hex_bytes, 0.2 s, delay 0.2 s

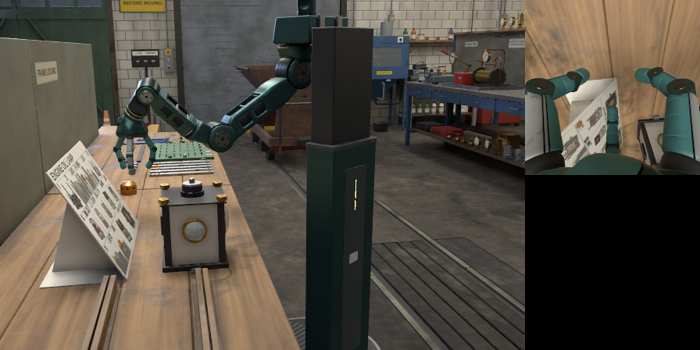R -402 349 1599, 0 100 0, 89 0 -45, 72, tips 0 -44 152, 38 22 153, -38 22 152. Base. Camera 517, 0 23 97, 100 1 0

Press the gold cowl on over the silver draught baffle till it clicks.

99F5DE8B08107F587C83B800800800800800800800800800800800800
